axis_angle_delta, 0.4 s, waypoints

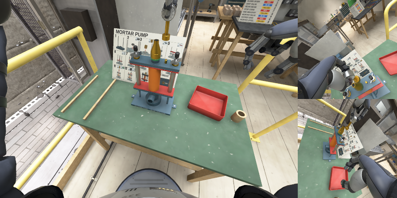R 377 -292 1088, -1 0 -100, 83 56 -1, 31, tips 15 24 124, 24 70 126, 7 70 125, -10 41 66, -21 39 59. L 524 -58 1179, 1 0 -100, -95 33 -1, 12, tips 15 -32 124, 23 -60 125, 6 -59 125, -10 -43 56, -22 -42 51. Base. Camera 126 -1 1263, 64 0 -77, 0 -100 0

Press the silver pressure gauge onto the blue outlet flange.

right position: 0.0 0.0 0.0; gripper: 3.2; thumb: 0.0 0.0 0.0; ring: 0.0 0.0 0.0; little: 0.0 0.0 0.0
left position: -1.1 -0.7 -5.1; rotation: -0.03 0.65 0.76 0.9; gripper: 0.0; thumb: 0.3 -2.7 -1.1; index: -0.2 1.4 -0.5; middle: -0.1 1.2 -0.6; ring: 0.0 0.1 0.0; little: 0.0 0.0 0.0
base: 0.0 0.0 0.0
